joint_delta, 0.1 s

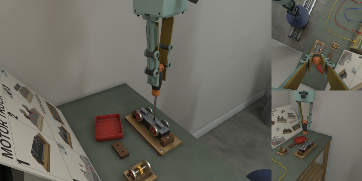R joints 34 35 103 1 42 38, 656 -416 231, 0 2 -100, 95 30 0, 31. Torso joints 217. Camera 976 -64 477, -48 -69 -54, -82 57 0

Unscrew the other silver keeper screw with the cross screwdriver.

R504498505513491691491
